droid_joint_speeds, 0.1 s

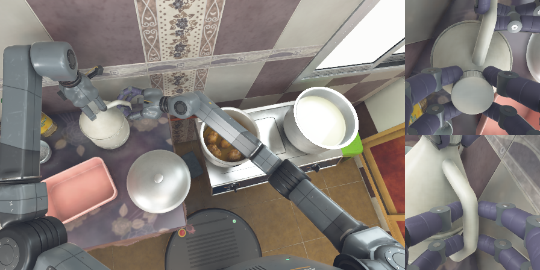R joints 43 -3 -46 58 -114 38 -159, 732 314 969, 38 80 -45, 90 -22 37, 11, tips 22 -17 175, 22 13 175, -22 12 175, -22 -19 175. L joints 65 54 -50 68 -111 102 -140, 695 416 1035, 0 0 -100, -83 -55 0, 21, tips 22 20 175, 22 -21 174, -22 -19 174, -22 19 175. Torso joints 694. Camera 283 193 1820, 30 -16 -94, -20 -97 11

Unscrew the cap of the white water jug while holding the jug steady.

[0.00, 0.00, 0.00, 0.00, 0.00, 0.00, 0.00, 1.00, 0.000, 0.000, 0.000, 0.000, 0.000, 0.000, 0.000, 0.000, 0.000, 0.000, 0.000, 0.000, -0.01, -0.01, 0.03, 0.00, -0.01, 0.01, 0.44, 0.96, 0.000, 0.000, 0.000, 0.000, 0.000, 0.000, 0.000, 0.000, 0.000, 0.000, 0.000, 0.000, 0.000]
